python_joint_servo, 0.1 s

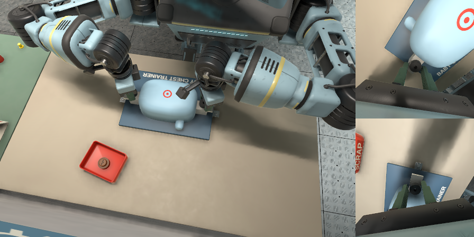R joints 123 63 -73 139 102 -101 -39, 357 -249 76, 0 0 -100, -90 -43 0, 34. L joints 134 13 -86 118 102 -91 41, 354 -4 75, 0 1 -100, -90 -43 -1, 34. Torso joints 298. Base. Camera 692 -25 741, -37 -8 -92, -17 99 -2
right.servo_j([2.148, 1.095, -1.267, 2.419, 1.781, -1.766, -0.677])
right.gripper.move(0.034)
left.servo_j([2.346, 0.226, -1.505, 2.059, 1.777, -1.591, 0.714])
left.gripper.move(0.034)
torso.move(0.298)
base.move(0.000, 0.000, 0.000)

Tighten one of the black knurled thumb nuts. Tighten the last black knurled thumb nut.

right.servo_j([2.125, 1.085, -1.241, 2.415, 1.777, -1.778, -0.965])
left.servo_j([2.360, 0.223, -1.516, 2.058, 1.788, -1.576, 1.011])
